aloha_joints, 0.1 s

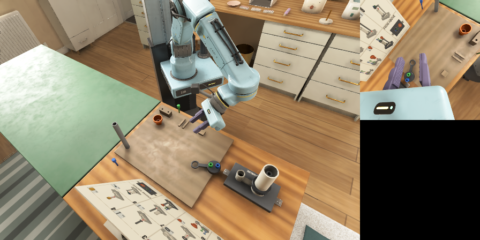R joints 13 37 23 89 -96 101 -83, 601 -136 207, -8 -78 -62, -99 10 -1, 34. Torso joints 477. Camera 978 -270 701, -62 14 -77, 31 95 -8
[0.233, 0.652, 0.407, 1.551, -1.676, 1.767, -1.455, 0.47, 0.477]

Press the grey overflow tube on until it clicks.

[0.334, 0.620, 0.412, 1.599, -1.667, 1.744, -1.437, 0.47, 0.476]
